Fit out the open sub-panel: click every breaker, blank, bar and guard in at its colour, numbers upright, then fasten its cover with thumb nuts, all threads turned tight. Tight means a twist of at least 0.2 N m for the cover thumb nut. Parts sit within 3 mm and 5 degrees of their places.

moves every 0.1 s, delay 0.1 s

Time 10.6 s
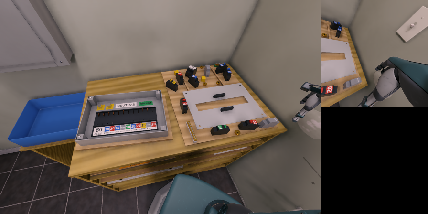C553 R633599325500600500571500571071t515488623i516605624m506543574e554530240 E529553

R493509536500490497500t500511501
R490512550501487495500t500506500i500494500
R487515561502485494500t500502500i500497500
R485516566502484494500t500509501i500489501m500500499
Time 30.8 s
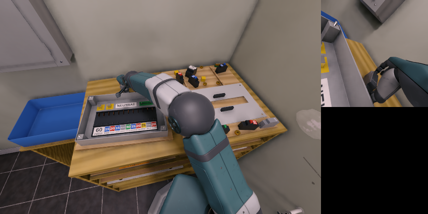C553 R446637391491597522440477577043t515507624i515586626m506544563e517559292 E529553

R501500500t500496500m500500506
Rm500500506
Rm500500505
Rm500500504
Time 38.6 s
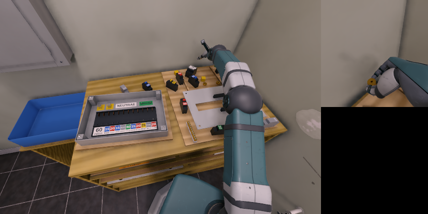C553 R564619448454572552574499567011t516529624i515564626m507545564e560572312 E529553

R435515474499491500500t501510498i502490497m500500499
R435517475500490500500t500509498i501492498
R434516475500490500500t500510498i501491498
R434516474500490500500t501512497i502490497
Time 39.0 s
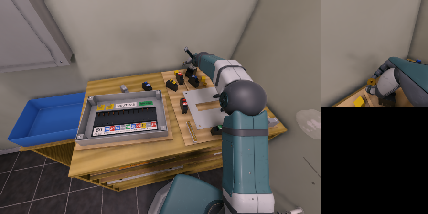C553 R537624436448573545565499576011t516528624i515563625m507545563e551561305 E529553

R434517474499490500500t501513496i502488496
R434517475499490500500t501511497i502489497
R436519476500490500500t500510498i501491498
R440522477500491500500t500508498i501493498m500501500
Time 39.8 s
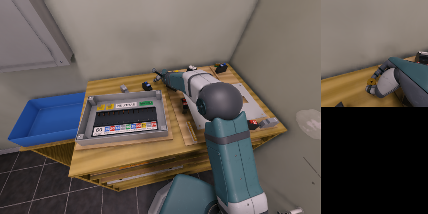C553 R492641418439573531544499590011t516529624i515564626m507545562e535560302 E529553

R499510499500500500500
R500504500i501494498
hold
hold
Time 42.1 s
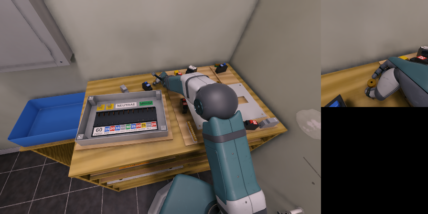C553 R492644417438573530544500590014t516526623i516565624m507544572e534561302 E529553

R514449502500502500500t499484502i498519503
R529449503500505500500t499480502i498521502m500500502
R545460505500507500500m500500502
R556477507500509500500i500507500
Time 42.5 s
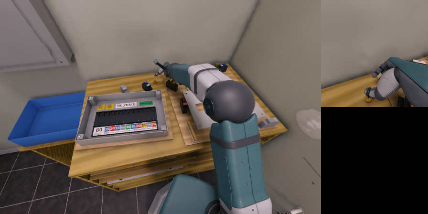C553 R498625418439572533547500588026t515518624i515576626m507544573e538554296 E529553

R563491508500510500500
R566499508500511501500
R566502508500511501500
R567503509500511500500
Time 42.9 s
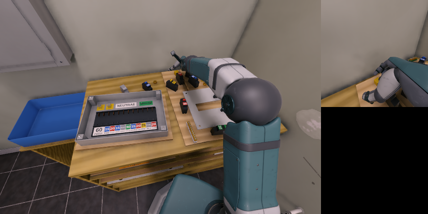C553 R523618422444572541559500581037t515511624i515583625m507544574e547550294 E529553

R567503509501510500500
R568503508501510500500
R568503508500510500500
R568503508500510500500
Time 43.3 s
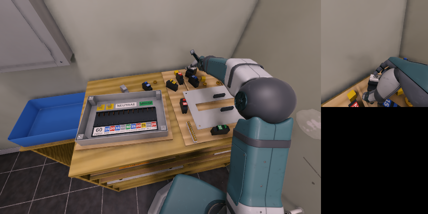C553 R550620426450571550571500571038t515511624i515583626m507544574e555552296 E529553

R568503508501510500500
R568503508501510500500
R567502508501510500500
R567502508500510500500
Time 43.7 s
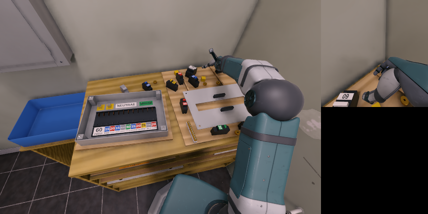C553 R575621429457571556579500561038t515511624i515583626m507544574e564556299 E529553

R565503507500509500500
R561503507501509500500
R550502506501507500500
R535501503500505500500
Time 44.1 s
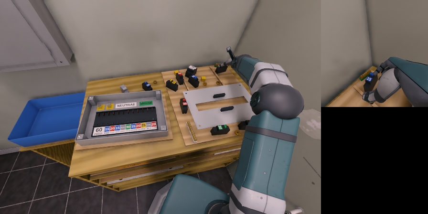C553 R605622434465571562587500549038t515511624i515583626m507544574e573564304 E529553

R519501501
R508500500
hold
hold
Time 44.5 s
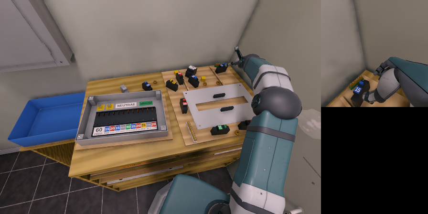C553 R615623435468571563589500545038t515511624i515583626m507544574e577568306 E529553

hold
R497503507501499500500
R492507514
R487514522500497500500
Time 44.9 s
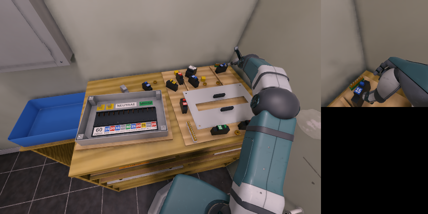C553 R614623436468570563589500545038t515511624i515583626m507544574e577569306 E529553

R486519525500497500500
R491520518
R496516507
R499507500
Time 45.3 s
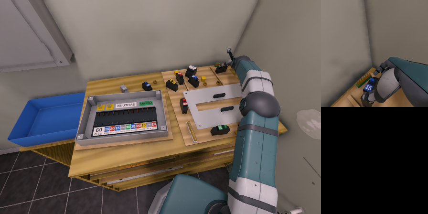C553 R609631444466570562588500548038t515511624i515583626m507544574e577580312 E529553

hold
R500500500
R500500500t500506500i500495500
hold
hold
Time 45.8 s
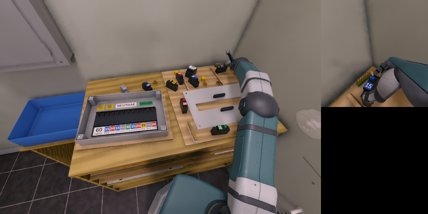C553 R609632445466570562588500548037t515511624i515582626m507544574e577581313 E529553

Rt500504500i500495500
Rt500503500i500495500
Rt500503500i500495500
Rt500501500i500498500
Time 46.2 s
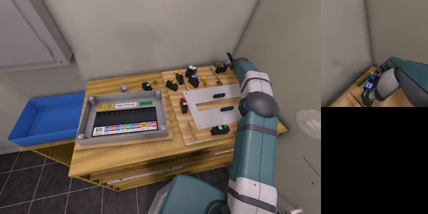C553 R609632445466570562588500548028t515517625i515576626m507544574e577581313 E529553

Rt501505499i501494499m500500499
Rt501509498i501491498m500500497
Rt501511498i501490498
Rt501512498i501489498m500500497
Rt501511499m500500497
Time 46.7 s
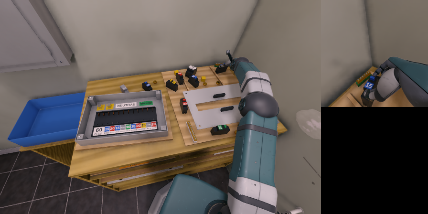C553 R609632445466570562588500548027t515517624i515574625m507544572e577581313 E529553

Rm500500497
Rm500500497
hold
R500498500m500500497
R500493500
R500486500
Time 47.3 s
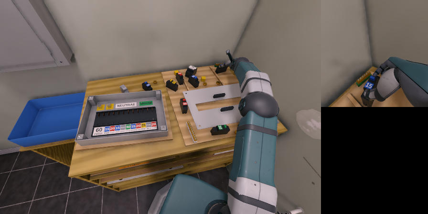C553 R609632445466570562588500548026t515518624i515574625m507544567e577581313 E529553

R500482500m500500497
R500482499
R500488499
R500495500m500501499
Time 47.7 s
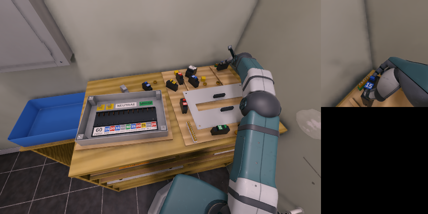C553 R609625445466570562588500548026t515518624i515574625m507544563e576579312 E529553

hold
R500500500
R500498499
R499491499
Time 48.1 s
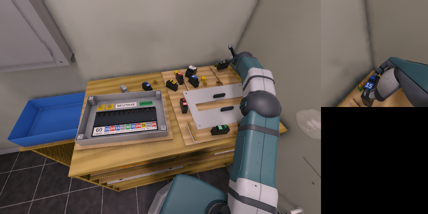C553 R609624445466570562588500548027t515518624i515574625m507545563e576579312 E529553

R495482499500499500500
R483471495500498500500
R468465490500496500500
R452471485500494500500
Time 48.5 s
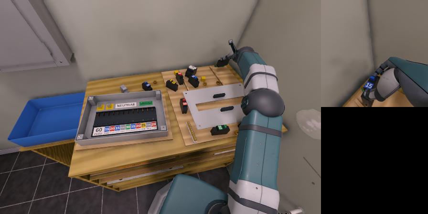C553 R604616443464570562587500550027t515518624i515574625m507545563e575575310 E529553

R441483482500492500500
R435493481500491500500
R433498480499491500500
R433500480499491500500
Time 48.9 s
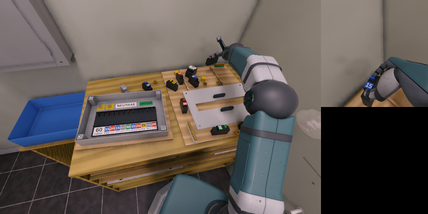C553 R583609437459570559582499558027t515518624i515574625m507545563e566559302 E529553

R433500481500490500500
R432500481500490500500
R432500481499490500500
R432500481499490500500
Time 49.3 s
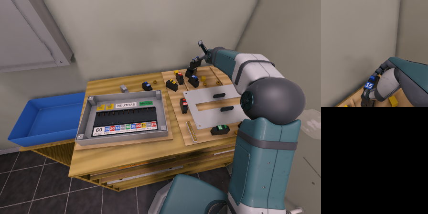C553 R552610427451570551572499570027t515518624i515574625m507545563e556551294 E529553

R432500481500489500500
R432499481500489501500
R431499481499489501500
R431499481499489500500
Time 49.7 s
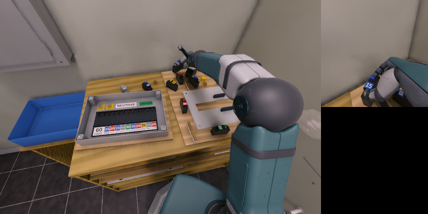C553 R524610418443570543560499580027t515518624i515574625m507545563e548546289 E529553

R432500480500489500500
R432500480500489500500
R432499481500489500500
R432499481500489500500
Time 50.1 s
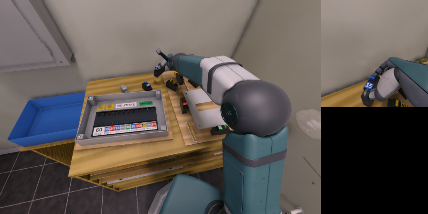C553 R496610410437571533546500589027t515518624i515574625m507545563e541545286 E529553

R432499480500489501500
R432500480500489501500
R432500480500489500500
R432500480500489500500
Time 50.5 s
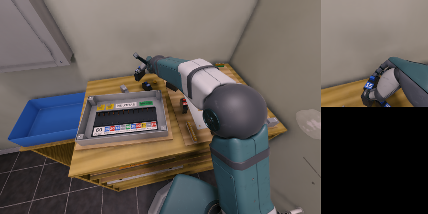C553 R471610403433570524534500594027t515518624i515574625m507545563e532547286 E529553

R432499480500489501500
R432500480500490501500
R433502480500490500500
R434508480500490500500
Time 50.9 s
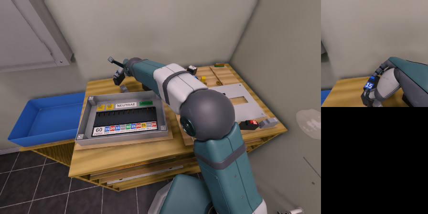C553 R443610394430570513519500598027t515518624i515574625m507545563e522552287 E529553

R439518482500491501500
R457535487500494501500
R477547493
R492543497
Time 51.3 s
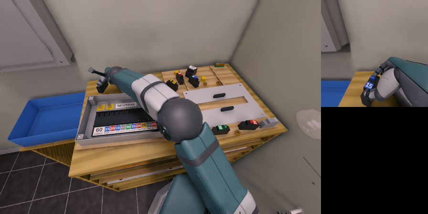C553 R418621387429571504506500600027t515518624i515574625m507545563e511561290 E529553

R498531498
R501519499501500500500
R501513500
R501507500500500500500
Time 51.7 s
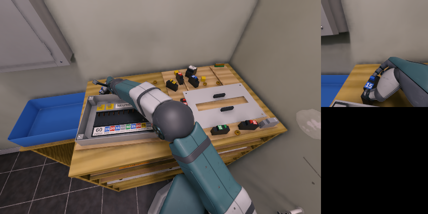C553 R417633386429570504505500600027t515518624i515574625m507545563e508566292 E529553

hold
R501500500
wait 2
R500504500500500499500
R500507500500498497500
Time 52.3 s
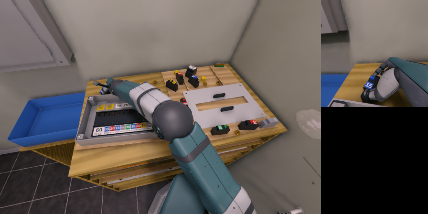C553 R417634386429570504506500600027t516518624i515574625m507545563e508567293 E529553

R498506501500495490500
R497505501500490483500
R496504501500487480500
R495504500501485480500t497511498i501490499
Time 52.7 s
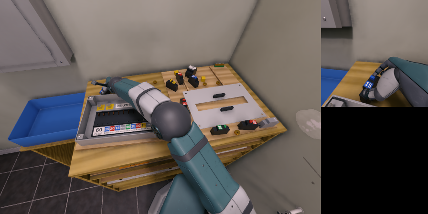C553 R416635387438579500498499600027t518517624i515574625m507545563e506569294 E529553

R496504500501487484500
R497504499500491489500t495511498
R498502499
R498499499500498498500
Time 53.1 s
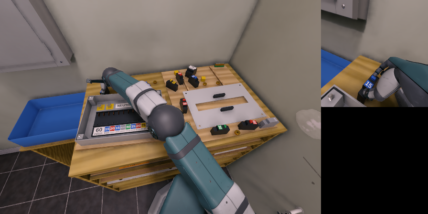C553 R416635387458590493481499598027t518517624i515574625m507545563e504576297 E529553

hold
hold
hold
Rt500508499i501491499
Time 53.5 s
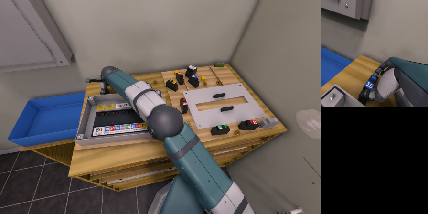C553 R416634387459591492480499598027t515518624i515575626m507545563e504576296 E529553

Rt500503500i500497500
Rt500499500i500501500
Rt500496500i500503500
Rt500495500i500505500
Rt500492500i500507500m500499505
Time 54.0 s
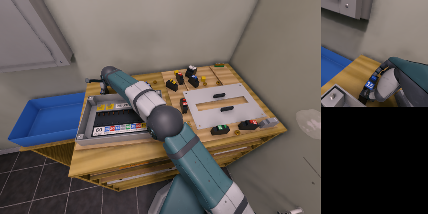C553 R416634386459591492479500598030t515516624i515577626m507545563e503576296 E529553

Rt500492500i500505500m500498507
Rt500493500m500499509
hold
Rt501500500m500501504
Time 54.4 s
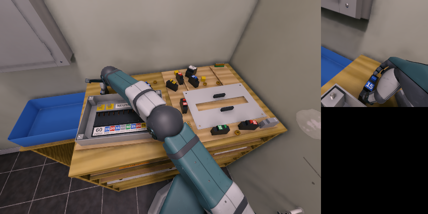C553 R416634386459591492479500598039t515508624i515583626m507543571e503576296 E529553

Rt501502500m500500503
Rt500503500
hold
R500498500
R500492500
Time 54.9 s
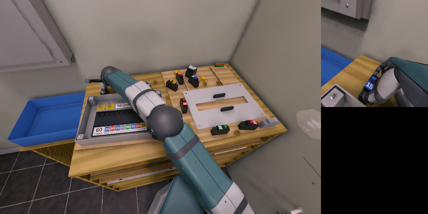C553 R416634386459591492479500598038t515510624i515583626m507543574e504576296 E529553

R501482499t500506500i500495499
R505465495t500512500i500489499
R508450491i500488500
R511439488t500506500i500493500
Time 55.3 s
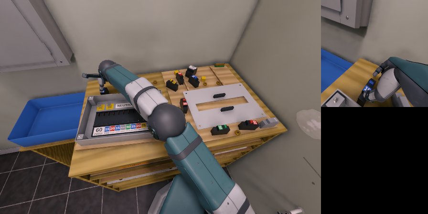C553 R417627385459591492479500598031t515515624i515578625m507543574e505573295 E529553

R513436488i500497500m500500499
R518436490501500499500t500501500i500497500m499500500
R526440493502500499500t500503500
R540454502505500498500t500501500i500499500
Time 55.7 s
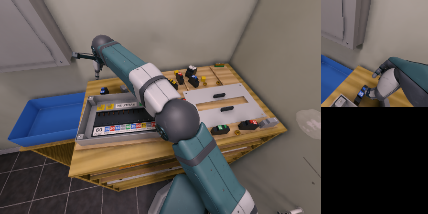C553 R424597381460591493480498598020t515521624i515570625m506543574e510562290 E529553

R552472511507500496500t500506499i500495499m500500499
R559493519509500495500t500501500i500498500m500501500
R561508523510500495500t500505499i500495499m500501499
R561515525510501494500t500498500i500502500m500500501
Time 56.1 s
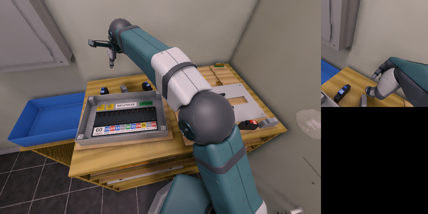C553 R445588386464593503479488597015t515525624i516567625m506543573e521551285 E529553

R561516526510501493500t500499500m500500501
R561516527510501493500
R562517527509502492500t500500501
R562516526509502492500
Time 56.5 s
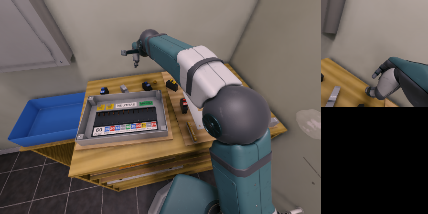C553 R468594396472595516479478595017t515524624i516569625m506543574e531545282 E529553

R562517526509502491500
R561517526509502491500
R561517527509502491500
R562517527508503490500
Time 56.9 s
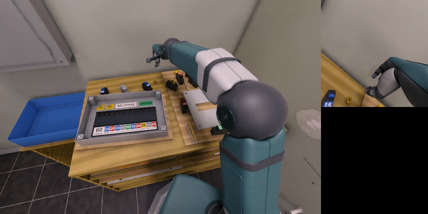C553 R496602409486594531478467592017t515525625i516569625m506544574e538545284 E529553

R562516526508503490500
R561516526508503489500
R561517526508503489500
R561517526507503488500
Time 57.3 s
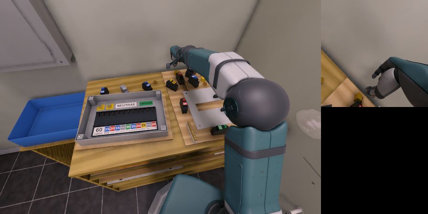C553 R522609421501591542476460588017t515525625i516569625m506544574e544547290 E529553

R561517526507503488500
R561517526506503488500
R561517526506503487500
R560517526506503487500
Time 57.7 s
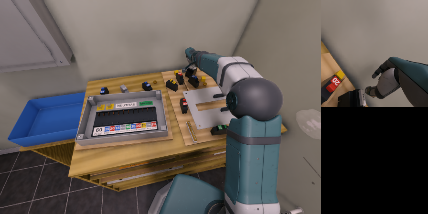C553 R548616432518585550472456586017t515525625i516569625m506544574e551554298 E529553

R560517526506503487500
R560518527505503487500
R560518527505503487500
R560518527504503486500
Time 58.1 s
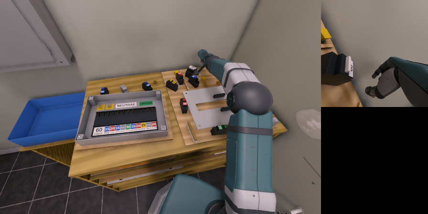C553 R573623444536576554467456583017t515525625i516569625m506544574e558565307 E529553

R559518526504503486500
R555518526504503487500
R549518525503502488500
R534516520502502492500
